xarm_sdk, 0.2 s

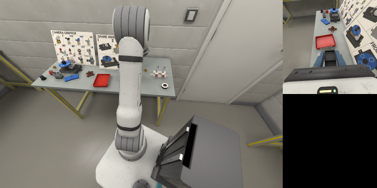R 408 -415 169, 74 26 -62, 34 -94 2, 37. Base. Head -62 52. Camera -41 83 632, 29 -54 -79, -88 -47 0
arm.set_servo_cartesian([407.6, -414.8, 169.5, 178.1, -51.9, 21.3])
arm.set_gripper_position(282)
base.move(0.0, 0.0, 0.0)
head.move(-62.1, 51.9)

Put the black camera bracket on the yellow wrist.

arm.set_servo_cartesian([408.1, -430.6, 163.3, 178.9, -51.9, 21.7])
arm.set_gripper_position(0)
